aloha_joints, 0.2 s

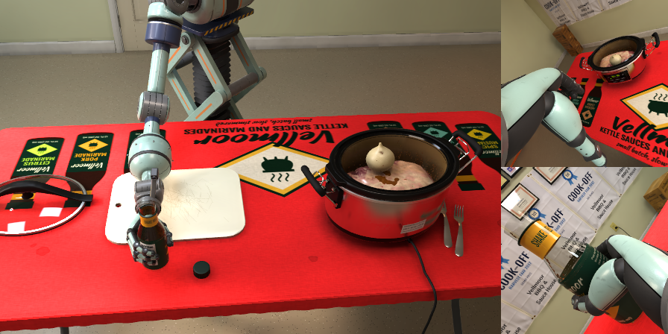R joints 20 33 31 50 24 3 79, 577 -777 105, 99 -11 -5, -11 -99 2, 30, tips 16 22 122, 20 71 124, 4 63 125, -13 70 121. L joints 137 13 -82 104 -79 98 -88, 381 -49 515, 0 0 -100, -100 0 0, 96, tips 15 12 123, 21 -106 124, 4 -106 125, -13 -107 122. Torso joints 360. Camera 1198 -1227 956, -48 61 -63, 77 64 2
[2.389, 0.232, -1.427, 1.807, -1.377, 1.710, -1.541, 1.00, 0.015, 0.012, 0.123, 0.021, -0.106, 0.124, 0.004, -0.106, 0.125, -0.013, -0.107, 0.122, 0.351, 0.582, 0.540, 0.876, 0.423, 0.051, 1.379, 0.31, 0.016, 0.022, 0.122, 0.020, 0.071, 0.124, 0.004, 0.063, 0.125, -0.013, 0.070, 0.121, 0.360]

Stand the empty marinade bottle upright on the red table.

[2.390, 0.233, -1.427, 1.809, -1.376, 1.710, -1.541, 1.00, 0.015, 0.012, 0.123, 0.021, -0.106, 0.124, 0.004, -0.106, 0.125, -0.013, -0.107, 0.122, 0.359, 0.604, 0.479, 0.781, 0.442, 0.131, 1.409, 0.16, 0.020, 0.057, 0.111, 0.020, 0.051, 0.119, 0.004, 0.052, 0.121, -0.013, 0.065, 0.120, 0.360]
